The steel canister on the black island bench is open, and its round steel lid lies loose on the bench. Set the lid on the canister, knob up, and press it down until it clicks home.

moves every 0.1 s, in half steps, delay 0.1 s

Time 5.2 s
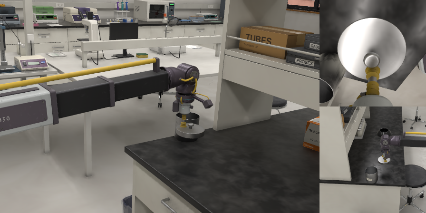C518 R529623580500600500463500407000e509578563

R502452593
R500460597
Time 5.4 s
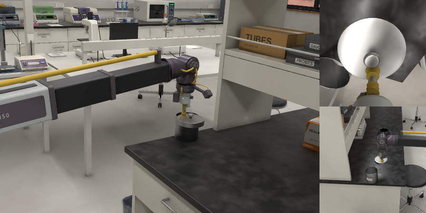C518 R529617589500600500463500407000e510573571

R500470597
R501480591
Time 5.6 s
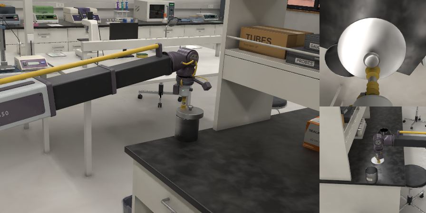C518 R529613600500600500463500407000e510569581

R502490581
R500502561
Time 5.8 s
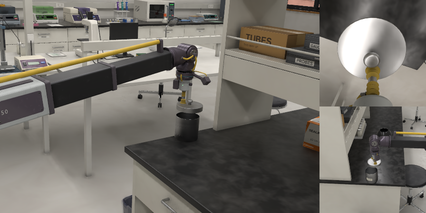C518 R529612609500600500463500407000e511567590

R501510540
R501508520
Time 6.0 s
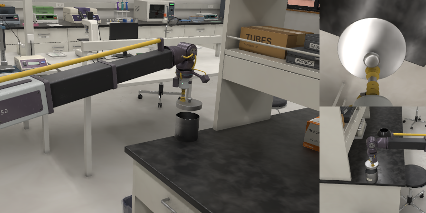C518 R529612614500600500463500407000e512566597

hold
hold
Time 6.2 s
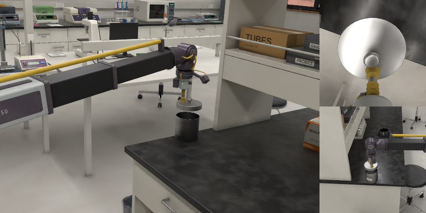C518 R530613617500600500463500407000e512567599

hold
R500504500
R498516500
